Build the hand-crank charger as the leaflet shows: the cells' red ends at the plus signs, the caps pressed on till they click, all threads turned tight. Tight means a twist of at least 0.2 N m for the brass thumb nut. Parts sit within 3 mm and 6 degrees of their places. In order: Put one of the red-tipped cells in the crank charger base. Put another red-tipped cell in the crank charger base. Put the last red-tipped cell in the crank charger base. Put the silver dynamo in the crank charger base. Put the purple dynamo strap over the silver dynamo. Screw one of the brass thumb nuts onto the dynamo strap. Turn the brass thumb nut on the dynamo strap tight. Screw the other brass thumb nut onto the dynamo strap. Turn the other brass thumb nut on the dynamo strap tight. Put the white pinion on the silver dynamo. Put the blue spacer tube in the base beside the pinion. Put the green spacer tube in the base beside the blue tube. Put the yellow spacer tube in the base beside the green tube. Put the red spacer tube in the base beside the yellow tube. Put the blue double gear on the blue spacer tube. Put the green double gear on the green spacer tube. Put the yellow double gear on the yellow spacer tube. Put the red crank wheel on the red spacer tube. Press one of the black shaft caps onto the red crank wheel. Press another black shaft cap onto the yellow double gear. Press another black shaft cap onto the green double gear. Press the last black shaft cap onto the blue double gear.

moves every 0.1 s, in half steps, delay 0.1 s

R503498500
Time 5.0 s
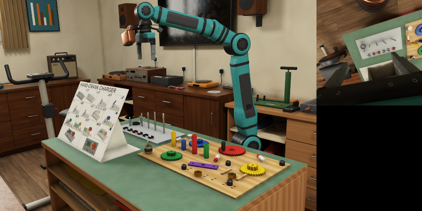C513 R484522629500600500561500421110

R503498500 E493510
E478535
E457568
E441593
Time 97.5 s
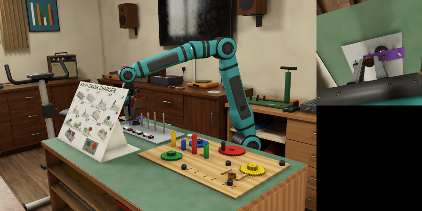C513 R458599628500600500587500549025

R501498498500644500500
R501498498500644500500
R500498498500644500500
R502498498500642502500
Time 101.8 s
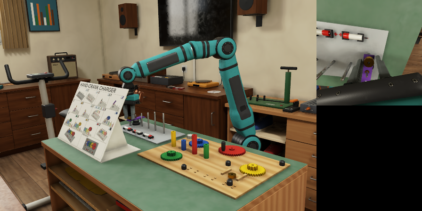C513 R458599628500600500408500539033

R504496499500358500500
R502496500500358500500
R502498500500358500500
R502498501499358502500
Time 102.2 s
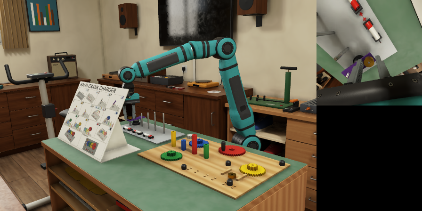C513 R458599628501600500412501452033

R503498499499356502500
R503496500499356502500
R503496500500356500500
R503496501500358500500
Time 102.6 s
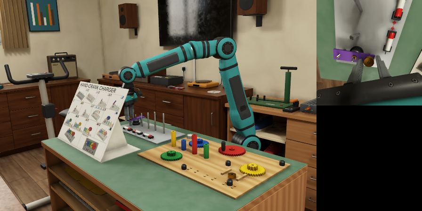C513 R458599628500600500475500403033

R502496499500358500500
R502498500500358500500
R502498500500358500500
R502498501500358500500
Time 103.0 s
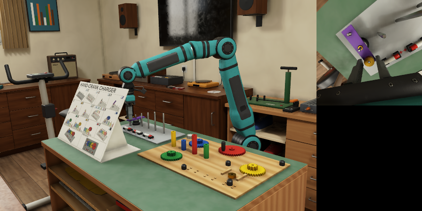C513 R458599628500600500552500415033

R503496499498358499500
R503496500499356499500
R503496500500356500500
R503498501500356500500
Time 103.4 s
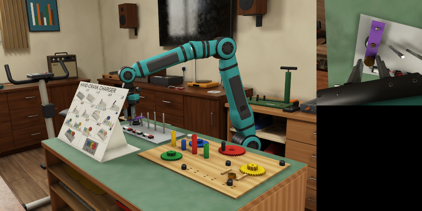C513 R458599628500600500598500480033

R504498499500358500500
R502498500500358500500
R502498498500358500500
R503496499500358500500
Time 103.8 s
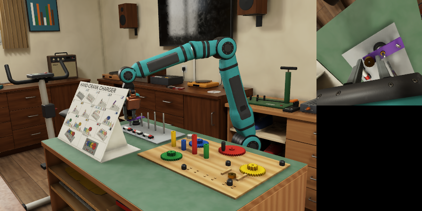C513 R458599628500600500582500557033

R503496499500356500500
R503496500500362500467
R503498501500398500500
R502498499500442500500
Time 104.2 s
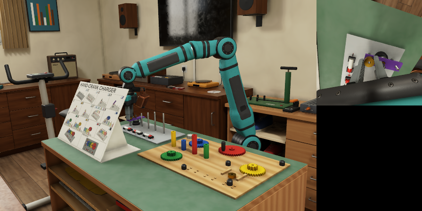C513 R458599628500600500520500598025

hold
R502498500500500500500
R502498500500540500500
R502498500500584500500
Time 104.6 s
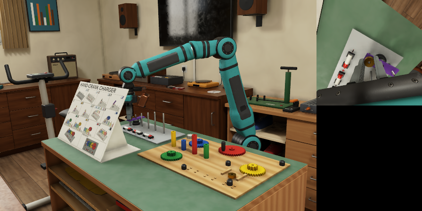C513 R458599628500600500512500599024

R502498500500620500500
R502498499500636500500
R502498499500642500500
R502498499500642500500
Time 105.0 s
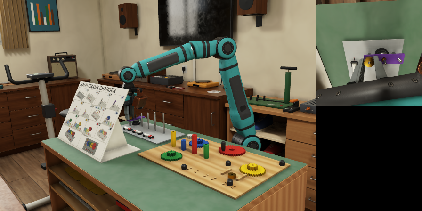C513 R458599628500600500576500565024

R501498498500642500500
R501498498500642500500
R501498498500642500500
R502498498500644500500
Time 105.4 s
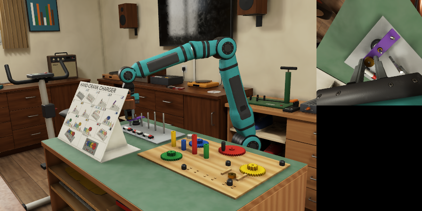C513 R459599628500600500599500490024

R502498500500644502500
R502498499501644502500
R500498500501642502500
R500498500501642502500
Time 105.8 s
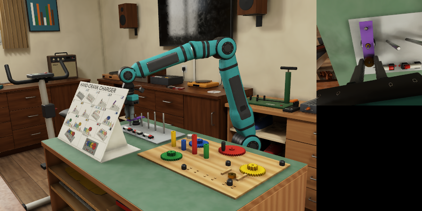C513 R459599628501600500561499421024

R500498500502642501500
R500498500502642501500
R500498500501642502500
R500498500502642502500
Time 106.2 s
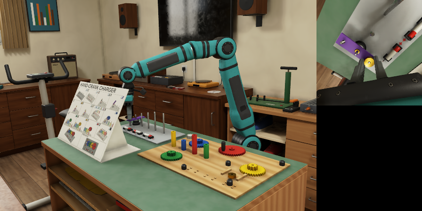C513 R459599628501600500495500400024

R500498500502644502500
R500498500501644502500
R500498500500644500500
R500498500500642500500
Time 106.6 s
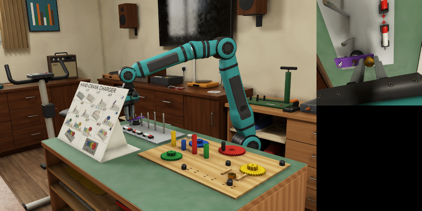C513 R459599628500600500418500443024

R500498500500640500500
R503498499500482500500
hold
hold
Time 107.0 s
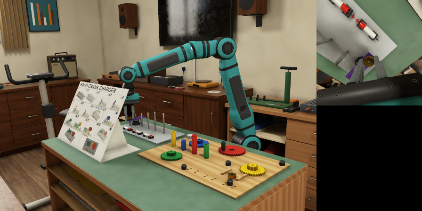C513 R459600628501600500403501476026

hold
R502496501
R502496501499502502500
R502496501500532500500
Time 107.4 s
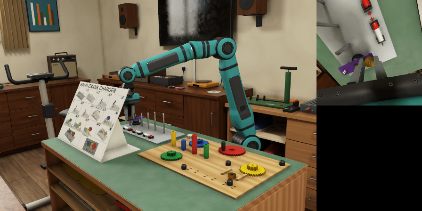C513 R459600628501600500412500453024

R502496501500560500500
R503496499500560500500
hold
hold
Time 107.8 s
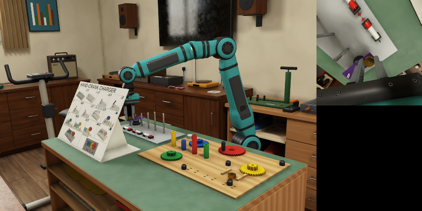C513 R459600628500600499402500479025

hold
hold
R502496500500530500500
R502496500502554500500
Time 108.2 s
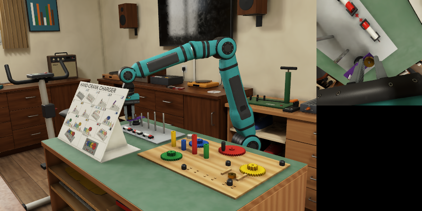C513 R459600628501600499401500483025

R502496500502554500500
R502496500500534500500
hold
hold
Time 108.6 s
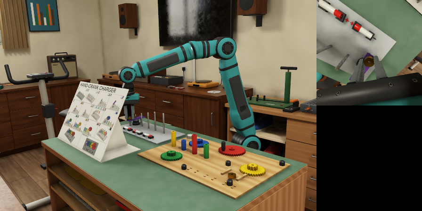C513 R459600628500600499400501507024

hold
R502496500500532500500
R502496500502560500500
R502496500500560500500
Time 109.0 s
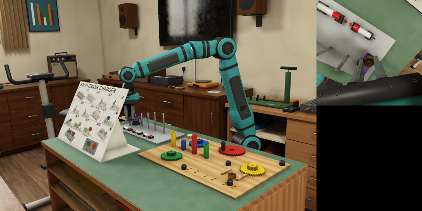C513 R459600628500600499402501520024

hold
R502498499500518500500
hold
hold
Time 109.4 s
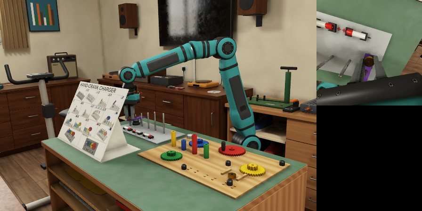C513 R459600628501600499406501535024

hold
R502498499500502500510
hold
hold
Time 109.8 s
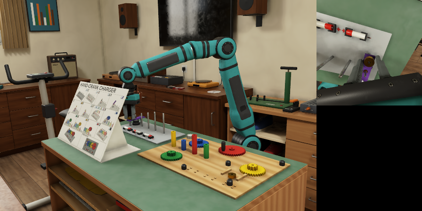C513 R458600628501600500407501536034

hold
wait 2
R504468499
R505440496
R514412482501490502500
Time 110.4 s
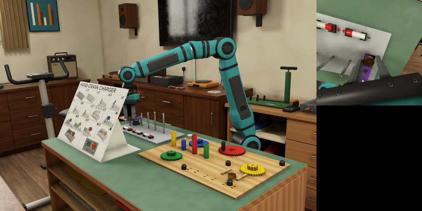C513 R459596628501600500407501536034

R528406461501474502500
R548428424500446500500
R569454392500418500500
R584482369500400500500
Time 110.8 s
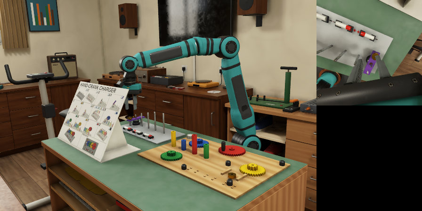C513 R465584618500600500401500513034

R592494357498392500500
R593500352498390500500
R594502350498390500503
R594502351499388502500
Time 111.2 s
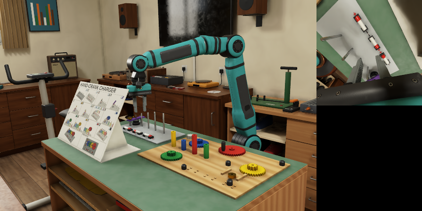C513 R479584594500600500412500453034

R595504351499388502500
R595504351500388500500
R594504352499390499500
R595504352499390498500
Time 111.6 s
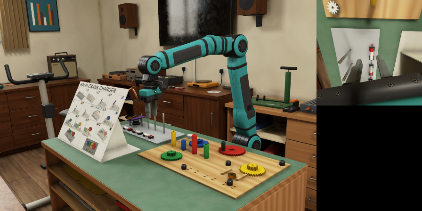C513 R494585570500600501457501410037

R596502352497390499500
R594502351498388499500
R593502351498388500500
R592504351498388500500
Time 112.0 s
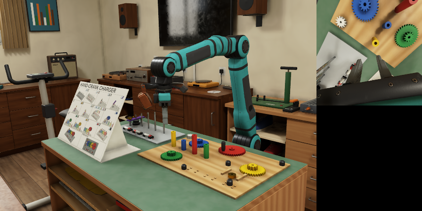C513 R509585546500600501519501402037

R594506351498390500503
R594512353501390498500
R593516353500390500500
R593524352498390499500
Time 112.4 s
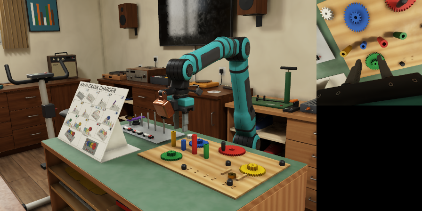C513 R525587521499600501573501432040

R591530352499390499500
R591534352499390498500
R592536351499388498500
R593536353499388498500
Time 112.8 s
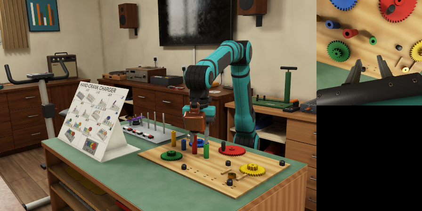C513 R540592497499600501599501488040

R591534356500392498500
R581532367500400500500
R570530385498414500500
R549532420498438499500
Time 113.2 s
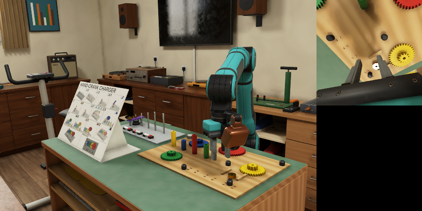C513 R554598474499600501589501545040

R530532453498462499500
R513522480
R506510495
hold
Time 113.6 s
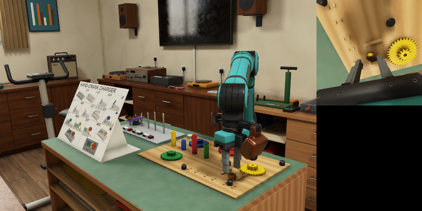C513 R557602468499600500581501559040

R502498501
hold
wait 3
R498496506
hold
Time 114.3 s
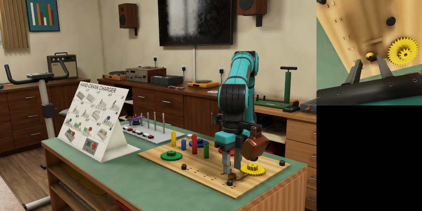C513 R558602468499600500581501559040

hold
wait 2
R502506507501502498500
R504518508
R504528508500502497500
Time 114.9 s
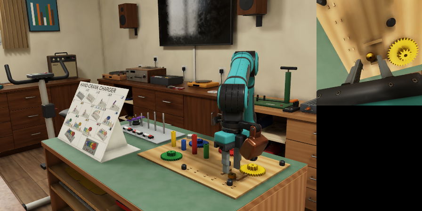C513 R558603469500600500581500559040

R504532505
R502524504
hold
hold
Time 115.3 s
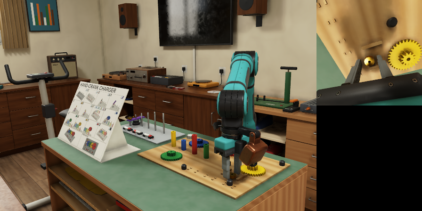C513 R558608469501600500581499558040

hold
hold
R500496503500500500460
hold
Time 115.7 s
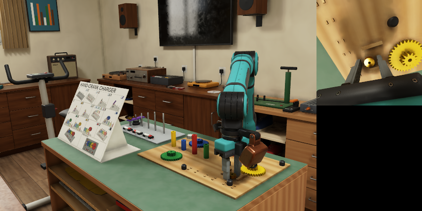C513 R558609469501600500581499558028

hold
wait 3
R495470511
R487446528500498500500
R467428567500492500500
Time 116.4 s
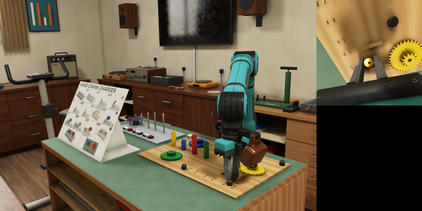C513 R558607470501600500581499558025

R447428608500486500500
R433434639500482500500
R427438654500480500500
R425440658500480500500
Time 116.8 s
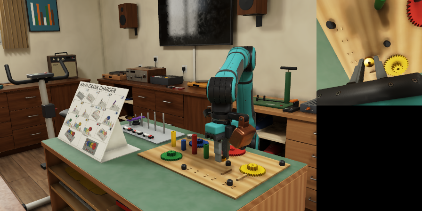C513 R549596486501600500577499564025

R423444660500480500500
R422450662501480501500
R419456664501478501500
R419466666501478501500
